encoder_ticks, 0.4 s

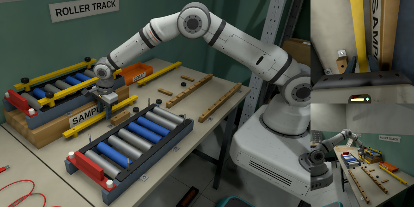R joints -29 58 70 -5 45 -59, 679 331 29, 14 0 -99, 99 3 14, 36. Torso joints 539. Base. Camera -51 850 622, 55 -65 -52, -75 -66 2
1714,2710,2842,1988,2562,1375,36,539,0,0,2048

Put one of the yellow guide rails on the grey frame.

1714,2711,2842,1988,2563,1375,14,539,0,0,2048
